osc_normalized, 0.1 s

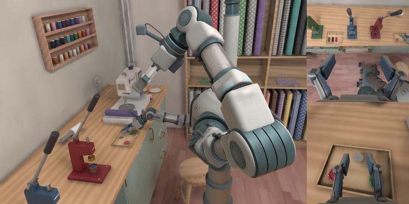R 637 -284 56, 79 25 -55, 30 -95 0, 40. L 203 307 644, 68 3 -73, 7 -100 2, 96. Base. Camera -69 895 881, 35 -84 -42, -93 -35 -7

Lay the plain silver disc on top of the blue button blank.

[0.025, 0.006, -0.022, 0.000, 0.000, 0.000, 0.18, 0.000, 0.000, 0.000, 0.000, 0.000, 0.000, -1.00, 0.000, 0.000, 0.000]
